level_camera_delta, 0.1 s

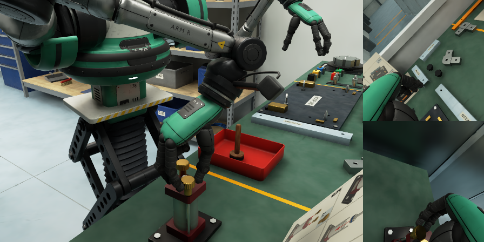R 4 290 427, 1 100 0, -93 1 -36, 20, tips 15 28 125, 23 63 126, 6 62 126, -10 42 56, -22 41 51. L 363 177 934, 1 100 0, -66 1 75, 96, tips 15 12 123, 21 -106 124, 4 -106 125, -12 -107 122, -28 -104 102. Base. Camera 435, -1 40 92, 100 2 0

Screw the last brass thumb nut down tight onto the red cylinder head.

R500498500500473500503t500498500i500501500m500501500r500500500l501499500 L500500500 B500500500
